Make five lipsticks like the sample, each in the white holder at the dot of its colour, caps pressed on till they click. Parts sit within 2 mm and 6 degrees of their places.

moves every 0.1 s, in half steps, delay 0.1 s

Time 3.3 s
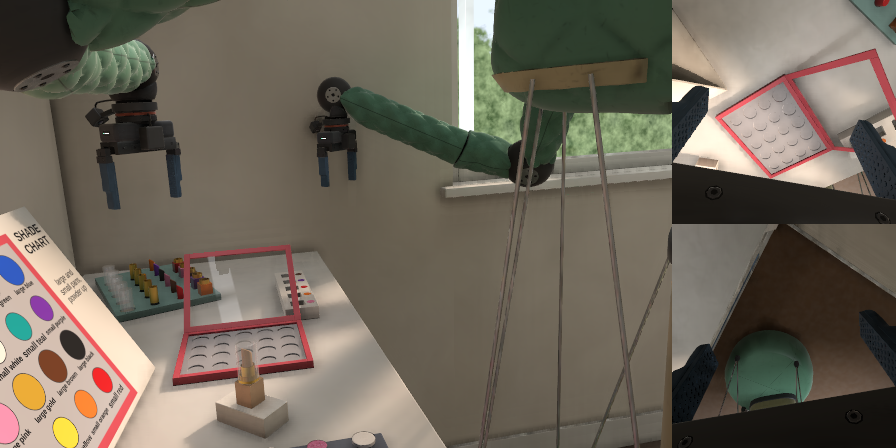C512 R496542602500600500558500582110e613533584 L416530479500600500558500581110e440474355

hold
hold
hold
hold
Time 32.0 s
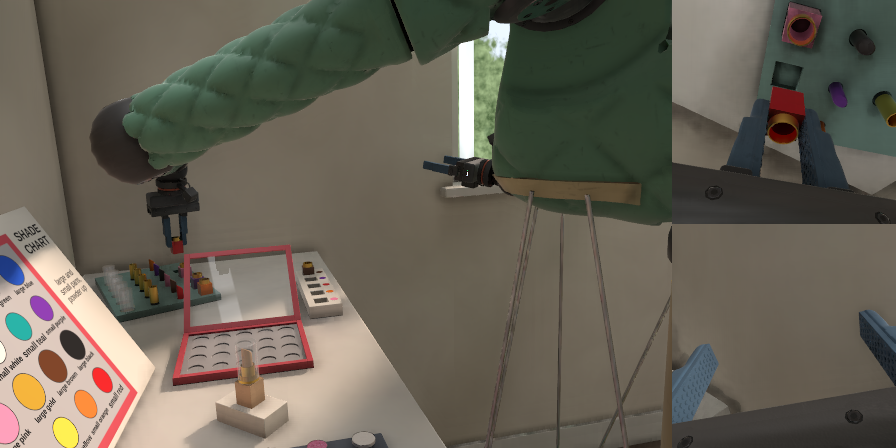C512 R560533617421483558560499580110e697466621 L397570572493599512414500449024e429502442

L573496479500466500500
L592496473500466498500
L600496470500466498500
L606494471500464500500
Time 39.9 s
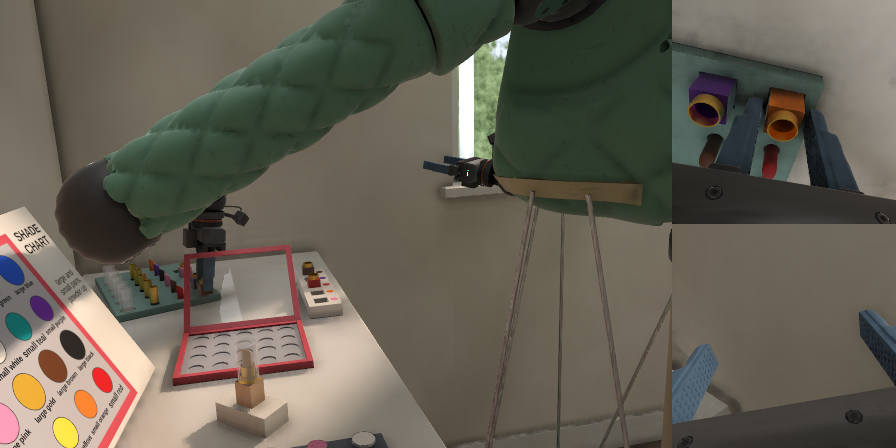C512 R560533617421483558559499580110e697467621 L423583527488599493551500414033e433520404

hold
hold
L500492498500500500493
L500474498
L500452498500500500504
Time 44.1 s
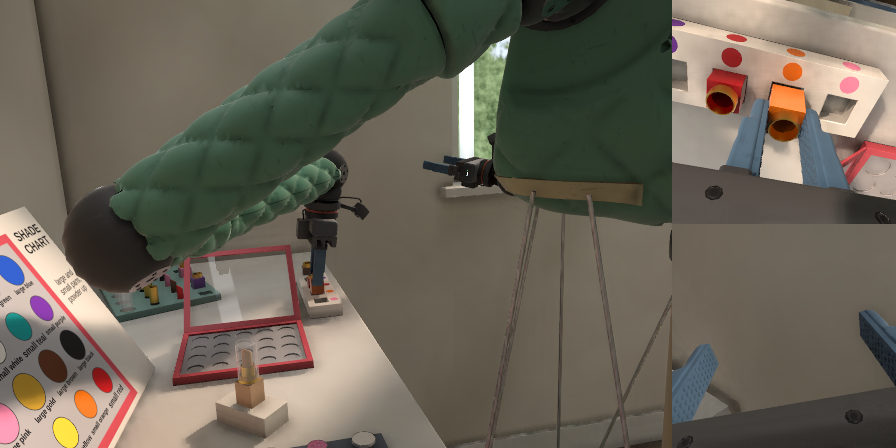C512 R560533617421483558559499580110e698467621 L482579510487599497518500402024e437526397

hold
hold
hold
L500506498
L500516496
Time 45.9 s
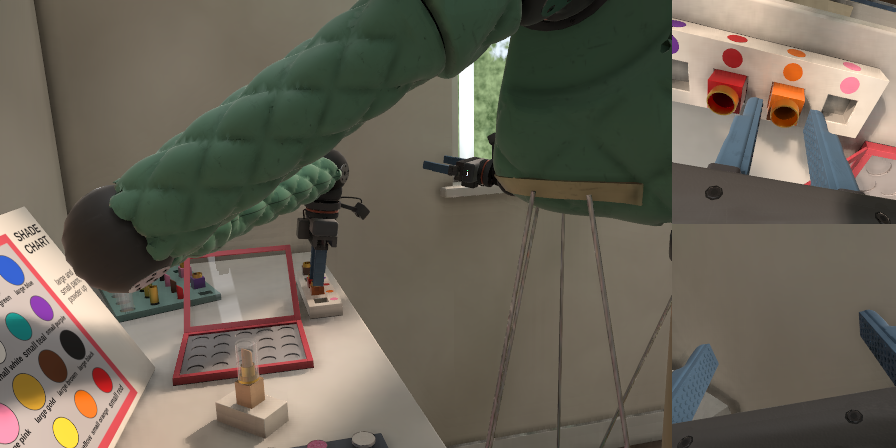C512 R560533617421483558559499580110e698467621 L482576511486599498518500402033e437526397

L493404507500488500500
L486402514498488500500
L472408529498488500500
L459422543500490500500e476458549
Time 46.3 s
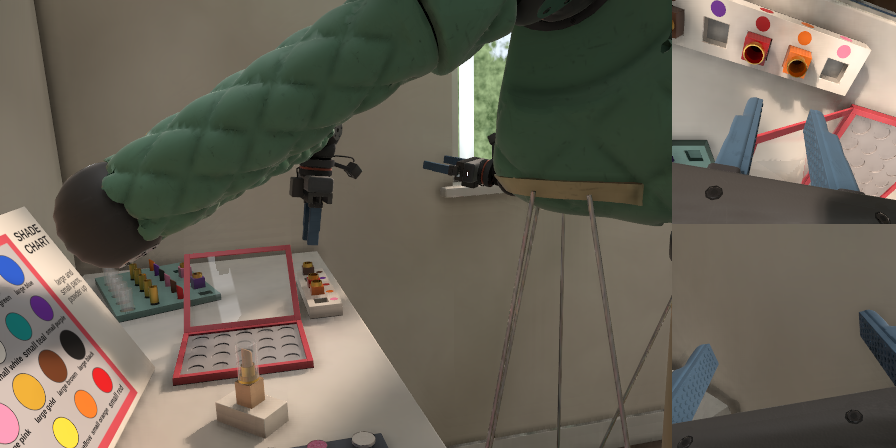C512 R560533617421483558560499580110e698467621 L480556513486599496527500404033e434521402

L439446553500490500500e464428546
L427474554500488500500e459408539
L414494548500488500500e473432527
L409510537502488500500e490474513
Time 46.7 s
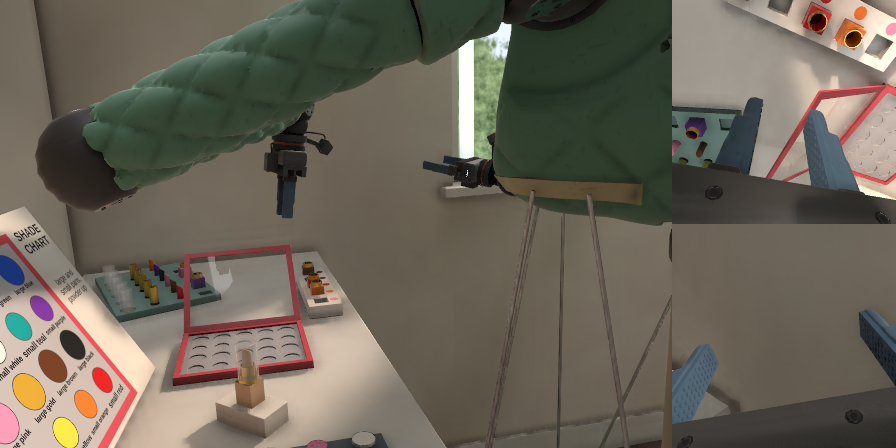C512 R560533617421483558560499580110e698467621 L466547525487599495535500406033e426506411

L406522531502488500500
L409528523502490500500
L407532519502490500500
L407536517500488502500
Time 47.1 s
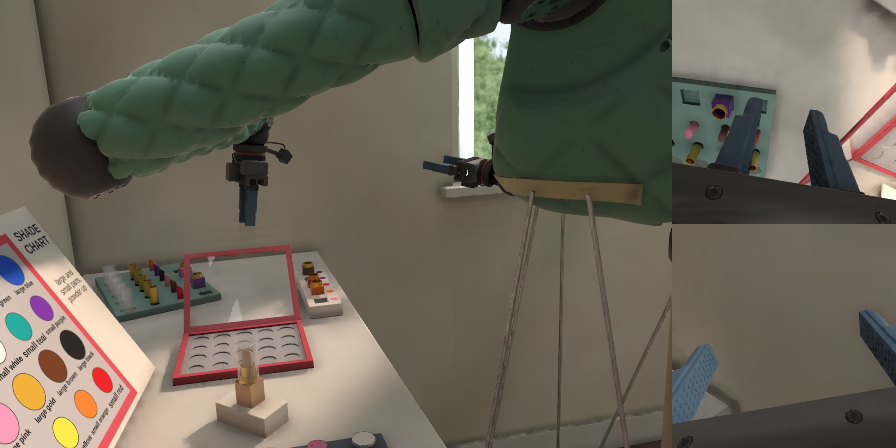C512 R560533616421483558560499580110e698467621 L445552532488599494543500410033e425502412

L409542517500488502500
L413546516502490502500
L420554512
L435556508
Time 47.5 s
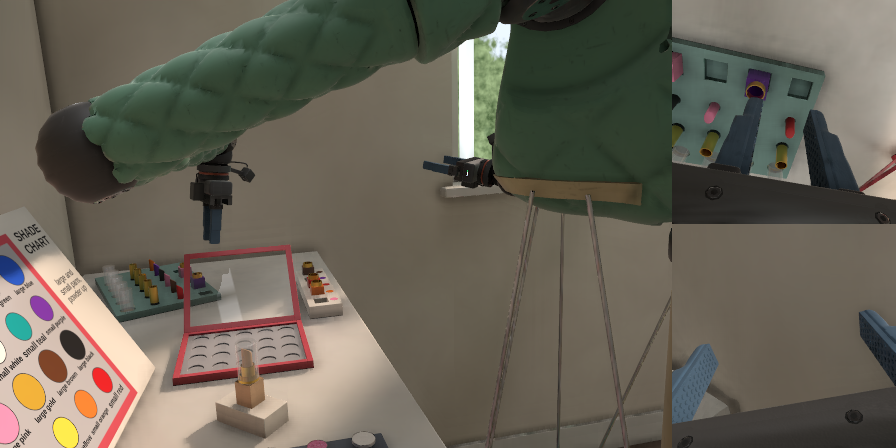C512 R560533617421483558560499580110e698467621 L425562537488599493550500414033e426504414

L457550505
L482540502
L496522498
hold
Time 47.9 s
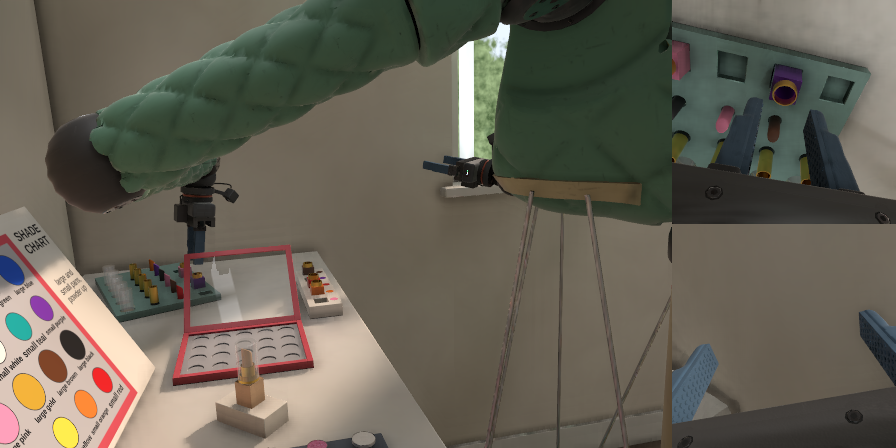C512 R560533617421483558560499580110e697467621 L417573538488599493550500414033e427507415

L500496498500500500500
hold
L500502498
L500522498
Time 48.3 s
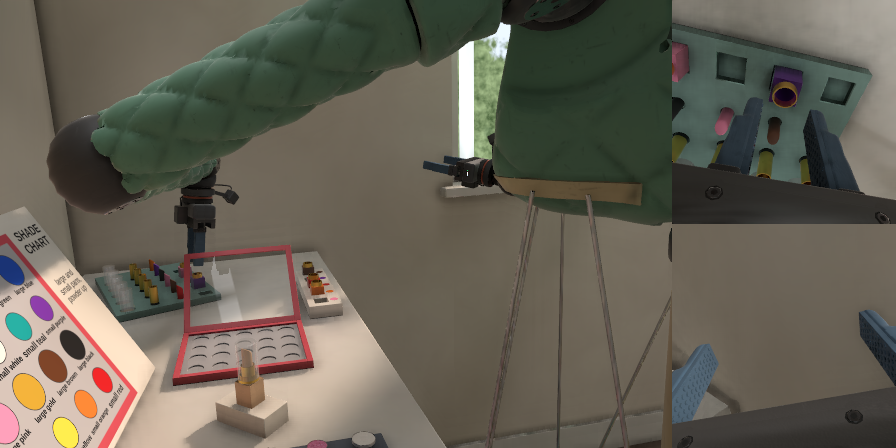C512 R560533617421483558559499580110e697467621 L417573538488599493550500414033e427507416

L502540498500498500500e507514513
L502542496
L500534496
L500520496
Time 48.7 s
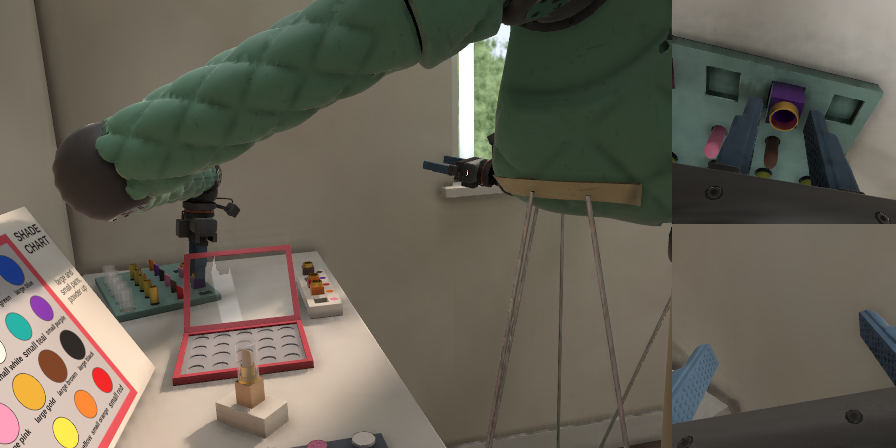C512 R560533617421483558560499580110e697467621 L417581538488599493551500414033e428510416

hold
hold
L500496498502500500485
L500498498
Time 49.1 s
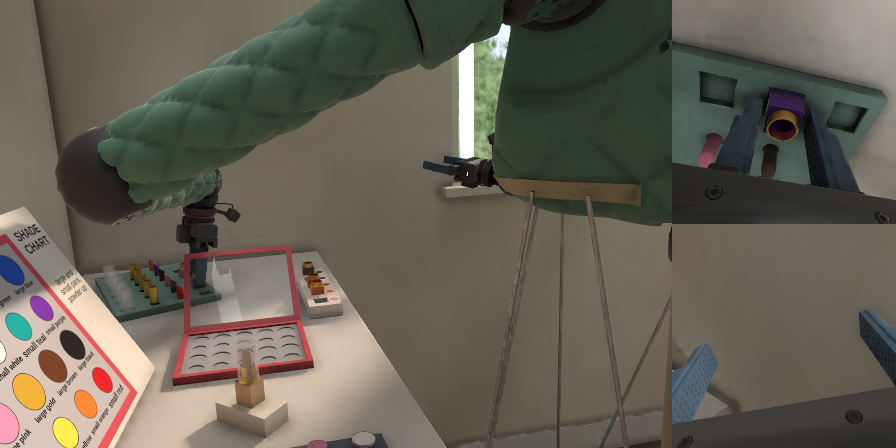C512 R560533617421483558559499580110e697467621 L417583538488599493551500414033e429511416

hold
hold
L500494498
L500474498500500500493
L500452498500500500504
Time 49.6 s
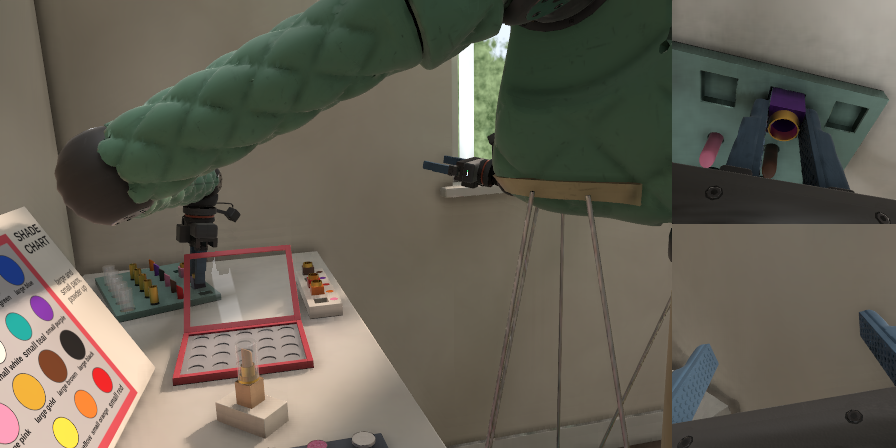C512 R560533617421483558560499580110e697467621 L417582538488599493551500414024e429511416

L502438496
L502440496
L500460498
L500484498
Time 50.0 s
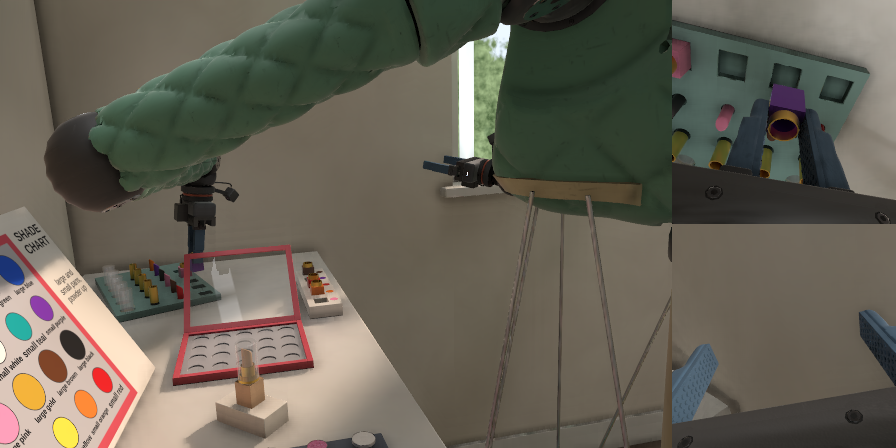C512 R560533616421483558559499580110e697467621 L417570538488599493551501414024e427507415

hold
hold
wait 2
L521496496500484500500
L543494493500470500500
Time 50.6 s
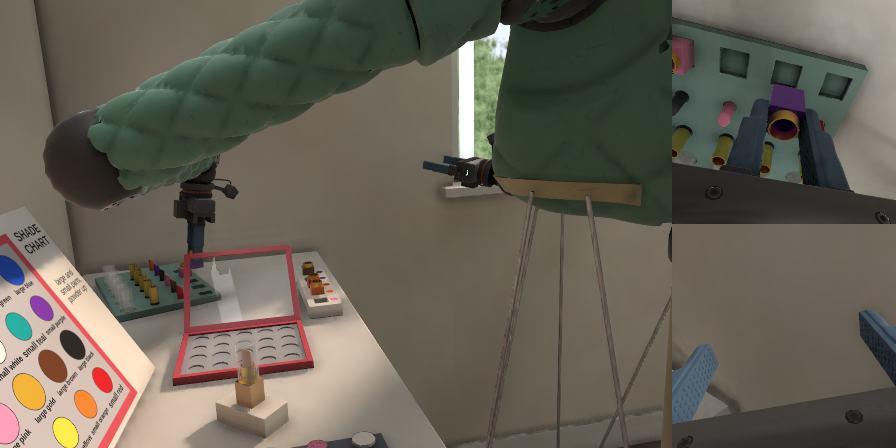C512 R560533617421483558560499580110e697467621 L417570538488599493551500414024e426506415

L555494493500466500500
L559494493500466500500
L561494491500466500500
L559494491500466500500e510520513
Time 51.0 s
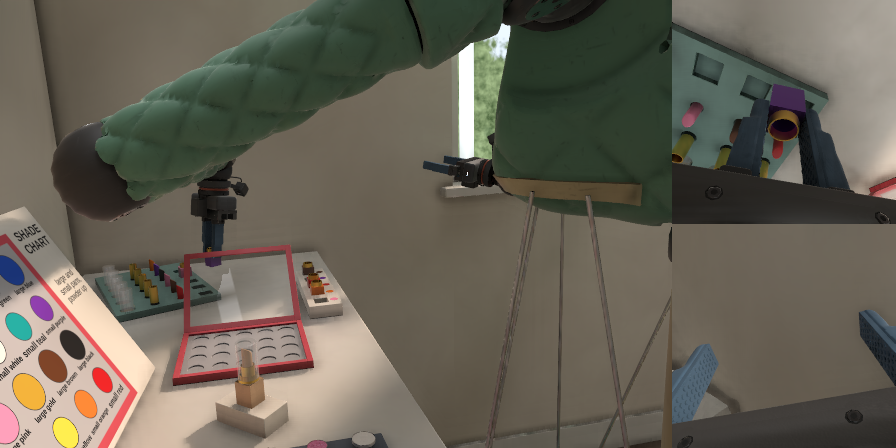C512 R560533617421483558559499580110e697467621 L428569537490599490571501429024e428510416

L561494491500464500500e510520515
L561496491500464498500e512524516
L563496492500466498500
L561494493500466500500
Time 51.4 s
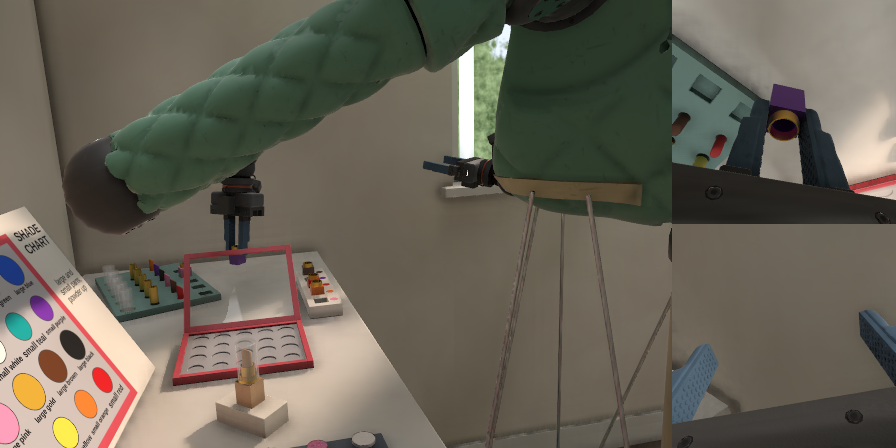C512 R560533617421483558559499580110e697467621 L441569536493599488587501451024e430515417

L561494493500466500500e510518517
L563494492498466500500e500496518
L561494491500466498500e502498518
L561494493500464498500e500496516
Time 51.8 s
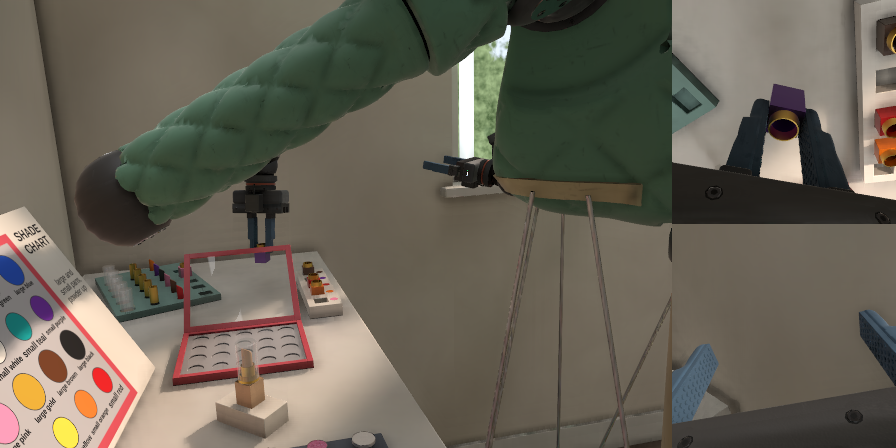C512 R560533617421483558560499580110e697467621 L455568535496599486597501475024e432518418

L561496491500466498500e498492518
L563494494500466500500e504504519
L563500494500464500500e508514519
L557506493500468500500e500498518
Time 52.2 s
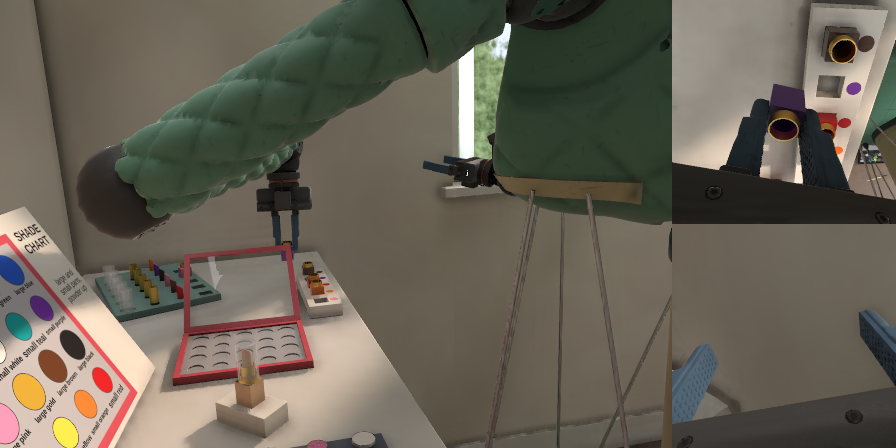C512 R560533617421483558559499580110e698467621 L469567534500599486600501502024e432517421

L541516493500480498500e500496516
L527524495
L512516497
L502504496
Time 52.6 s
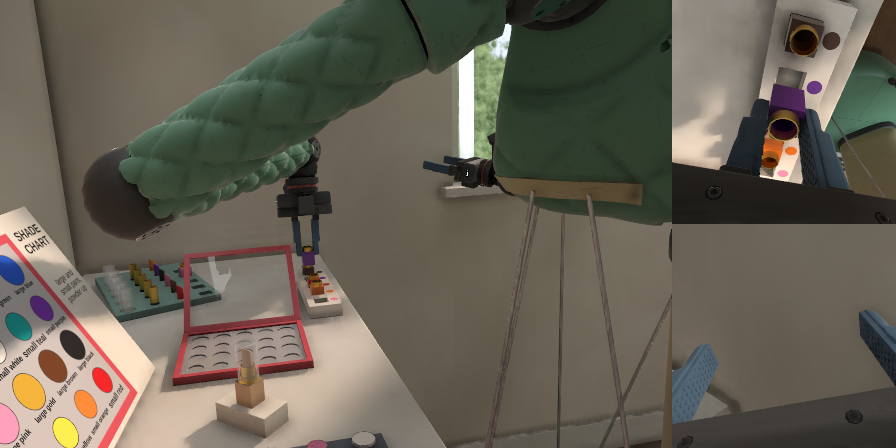C512 R560533617421483558559499580110e698467621 L478571533503599486598500518024e433518422

hold
hold
L500510498
L500522498
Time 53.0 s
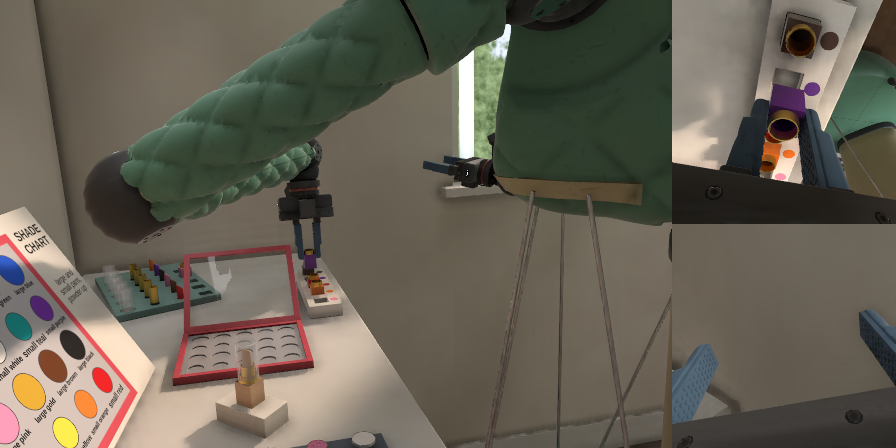C512 R560533617421483558560499580110e698467621 L479572533503599486598500518024e433518422

L500526498
L500524498
L500518498
L500512498
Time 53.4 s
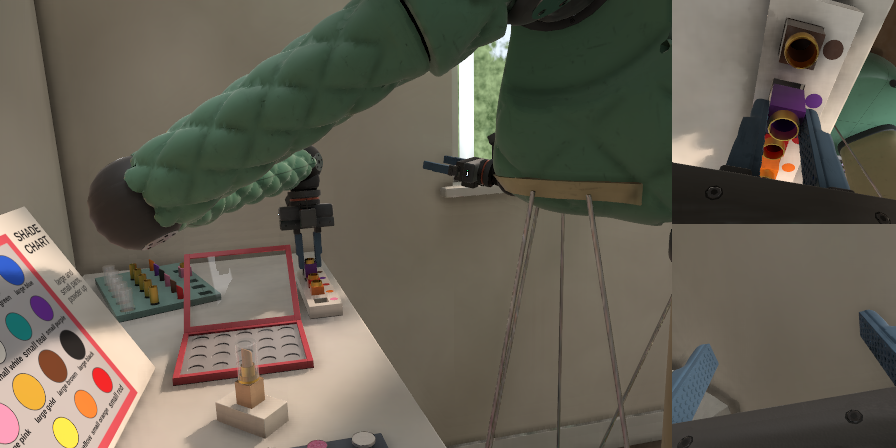C512 R560533617421483558560499580110e698467621 L479578533503599486598500518024e434521422

L500506498
hold
hold
hold
L500506498
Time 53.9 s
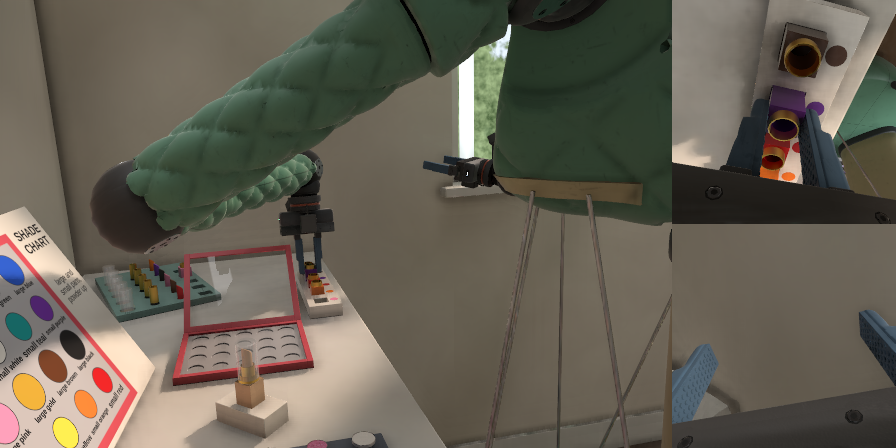C512 R560533617421483558559499580110e698467621 L479580533503599486598500518024e434522422

L500514498
L502512498
L500502498500500500515
L500498498500500500509
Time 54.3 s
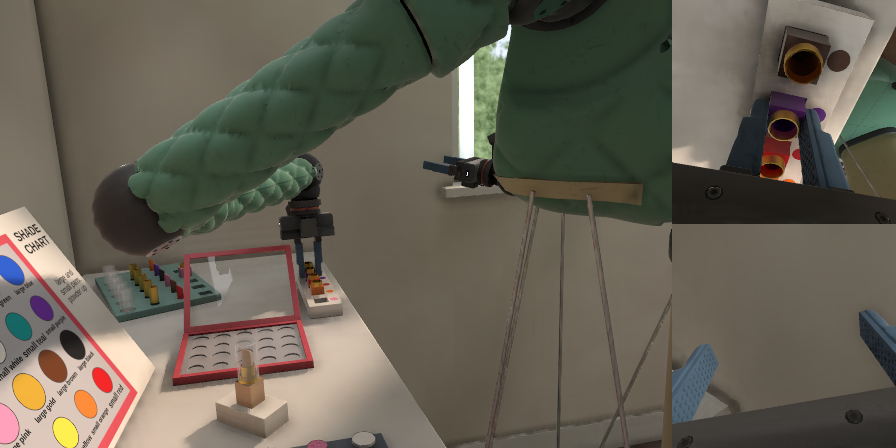C512 R560533617421483558559499580110e698467621 L479582533503599486598500518024e435523422

hold
hold
hold
hold
L500478496
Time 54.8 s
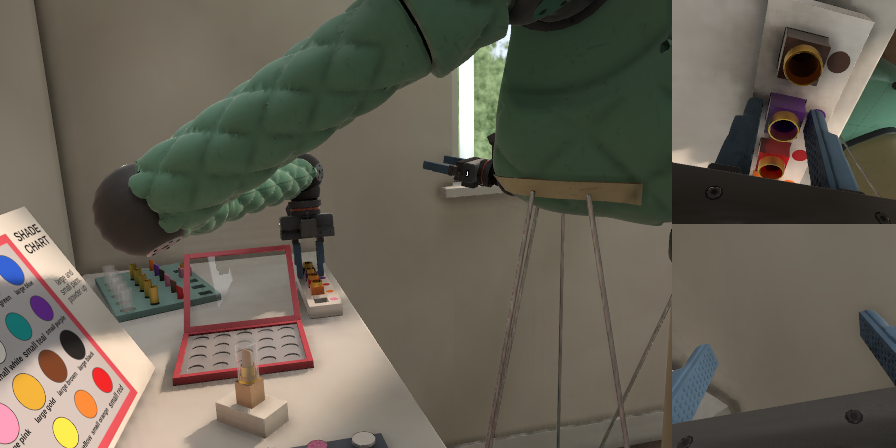C512 R560533617421483558560499580110e698467621 L479582533503599486598500518033e435523422

L498454498502500500500
L489430505508494503500
L474420511512488503500e482468496
L443434519514488504500e481464492
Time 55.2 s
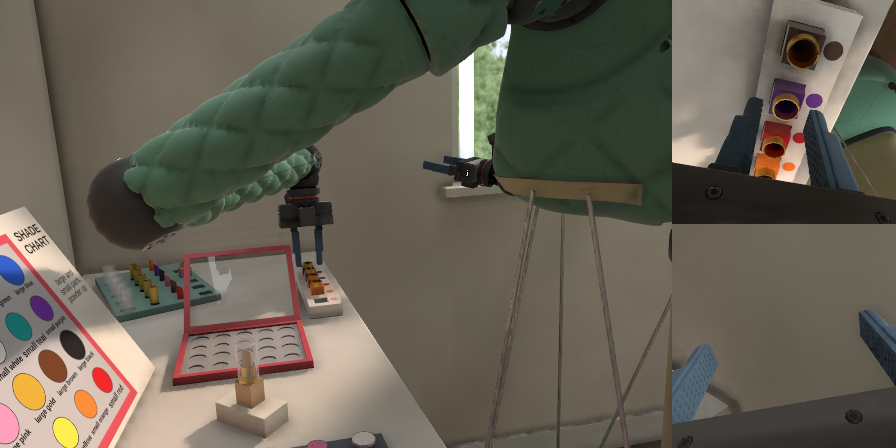C512 R560533617421483558559499580110e698467621 L478573534502599488598500520033e433520421

L414458530514488504500
L399482536516486504500
L395498538516486504500
L397506536516488504500
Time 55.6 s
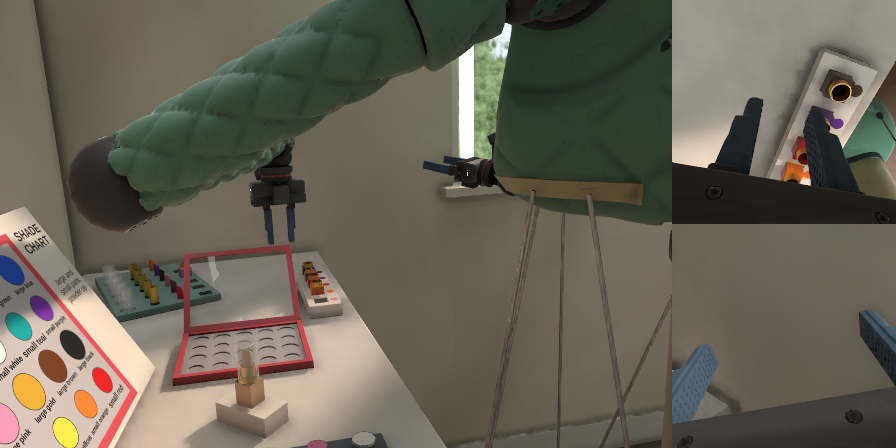C512 R560533616421483558559499580110e698467621 L461564540500600499596500529033e430514418

L395508538515488506500e497494506
L397508538515488508500e497492512
L397506538515488508500
L393506537515486508500
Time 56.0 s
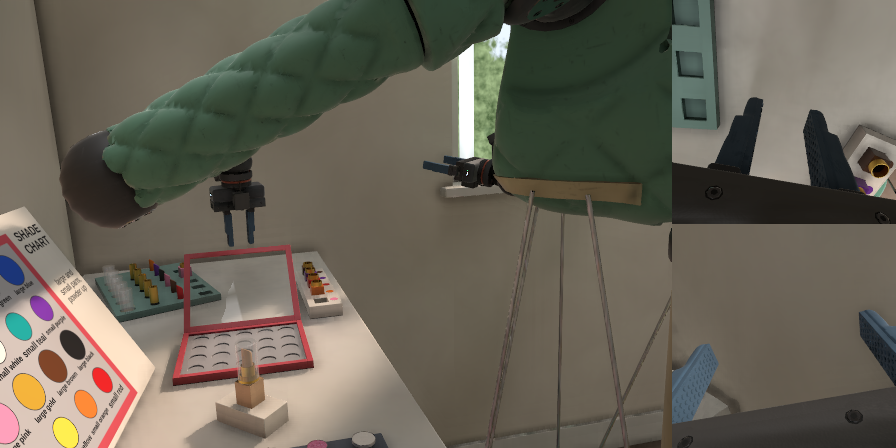C512 R560533617421483558560499580110e698467621 L438566549496599509592500538033e429512417

L395508536515486508500
L399512536515486508500
L405516533513488508500e504502531
L433520522507494505500e502500531
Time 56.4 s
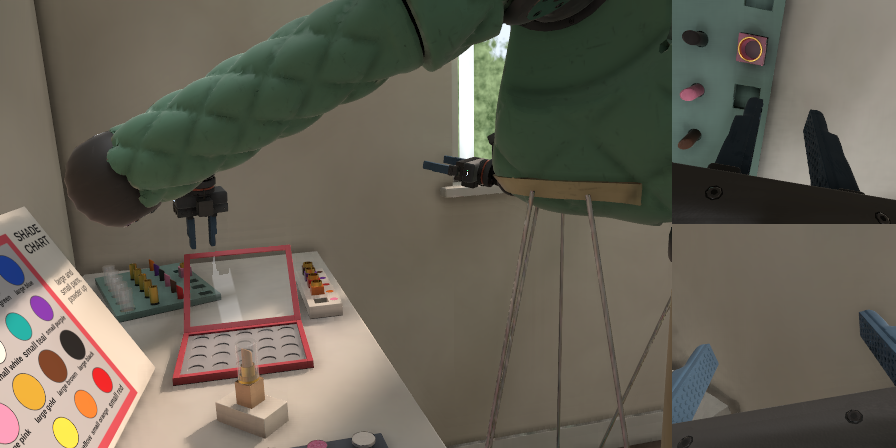C512 R560533617421483558560499580110e697467621 L414568557490598519588500548033e430512420

L460518513
L481512506
hold
L500498496
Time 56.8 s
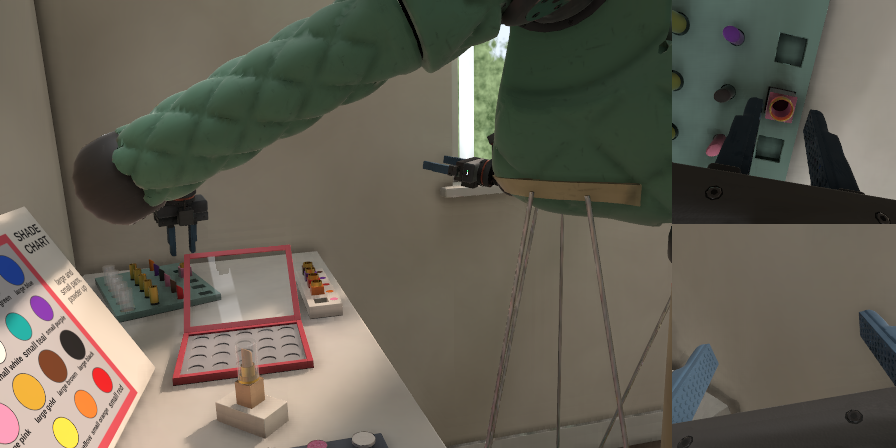C512 R560533617421483558560499580110e697466622 L404572561488597522587500550033e430512424

hold
hold
hold
L502522498
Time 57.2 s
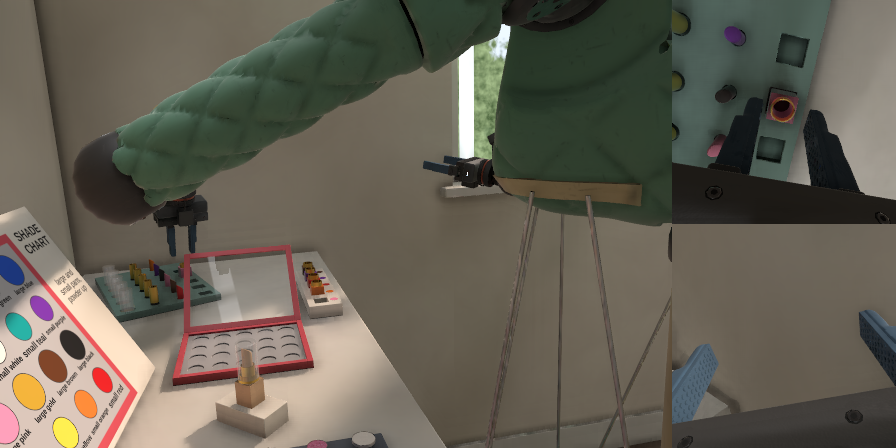C512 R560533616421483558559499580110e697467621 L403572561487597522587500550033e430512424

L502544498
L502548496
L500536496
L500518498
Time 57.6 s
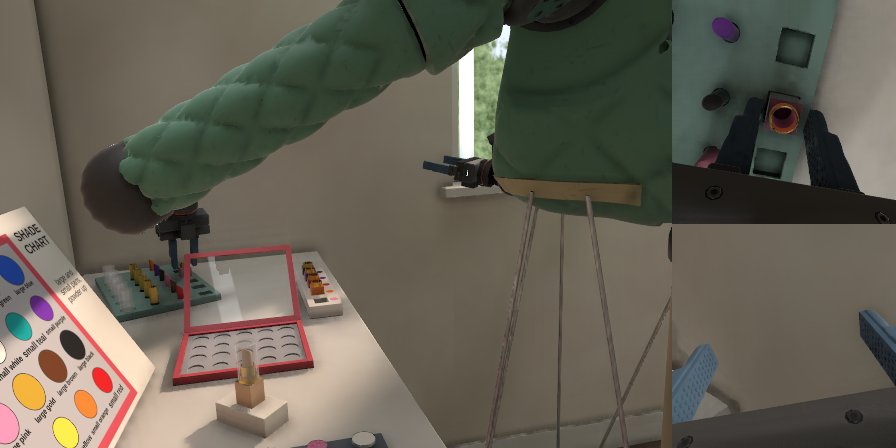C512 R560533617421483558560499580110e697467621 L404581561487597522586500550033e432516424

hold
hold
L500498498500498500485
L500498498
hold
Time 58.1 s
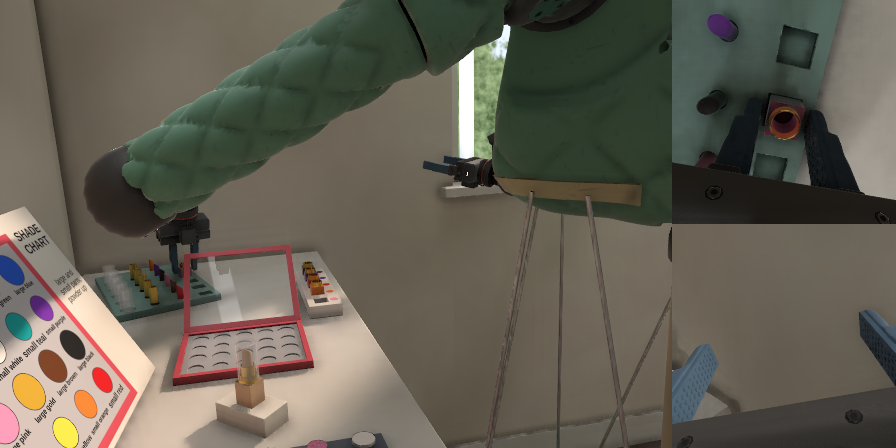C512 R560533617421483558559499580110e697466621 L404583561487597522586500551033e432517425

hold
L500492496
L500474496502500500493
L500452498502500500504
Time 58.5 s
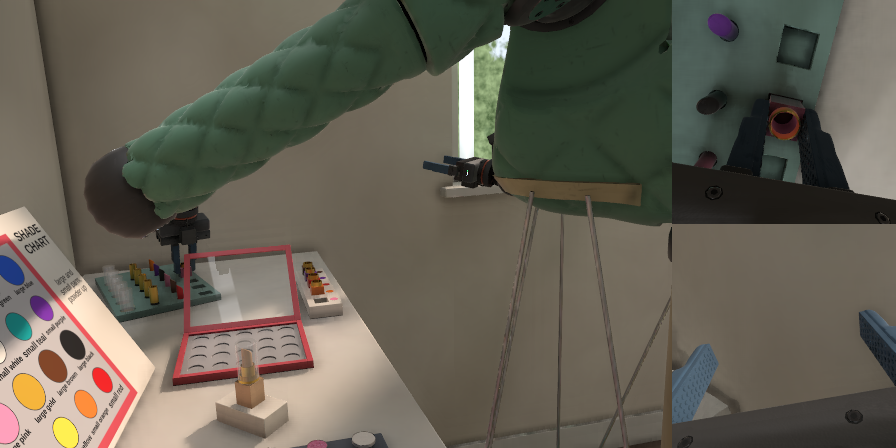C512 R560533617421483558560499580110e697467621 L404583561487597522586500551024e432517424

L502438498e489474511
L500438498
L500460496
hold
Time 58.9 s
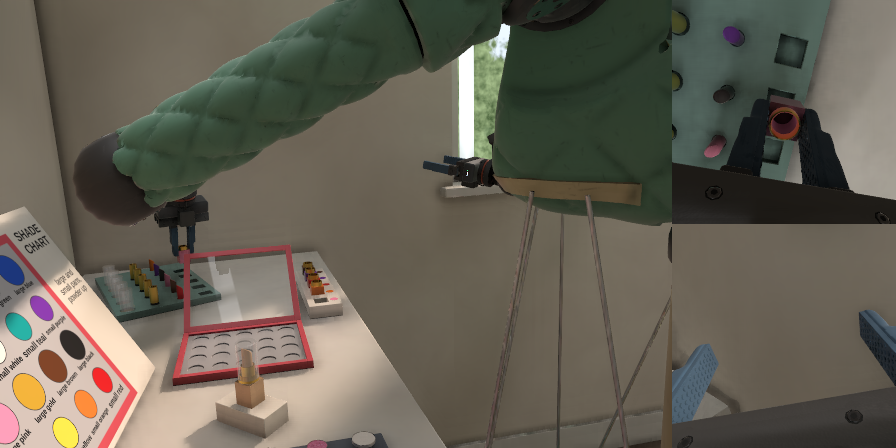C512 R560533616421483558559499580110e697466621 L404571561487597522586500551024e430512423

L500496498
hold
hold
hold
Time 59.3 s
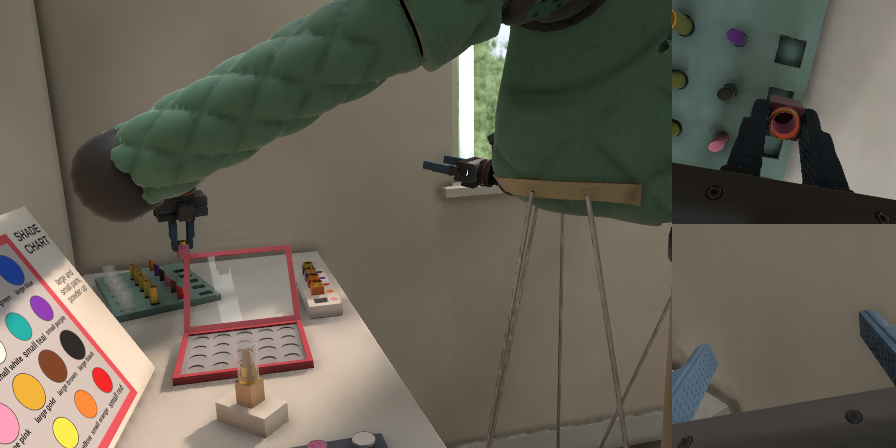C512 R560533617421483558560499580110e697467621 L404570561487597522586500551024e429512423

L518488482500486500500
L538476466500470500500
L558464451500464500500
L574458440500466500500
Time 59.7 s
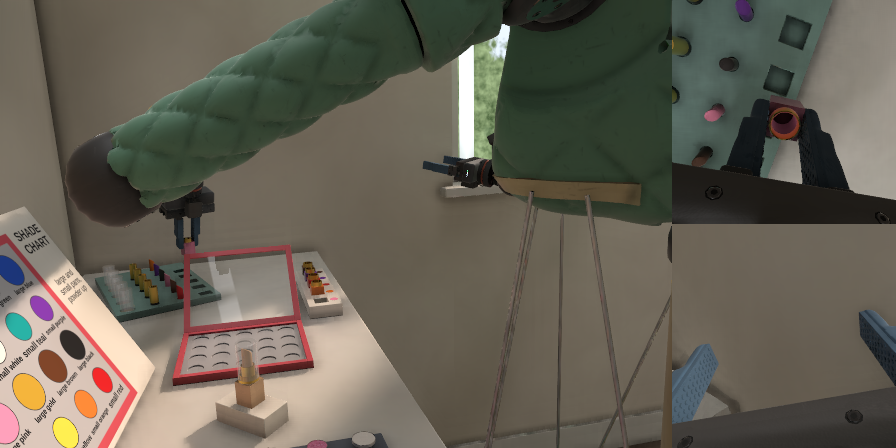C512 R560533617421483558559499580110e697466621 L409566557484597520578500563024e430512420

L580456435498466500500e500502464
L582454435498464500500e500500468
L580456437500466498500e503506474
L582458435498464498500e505512476
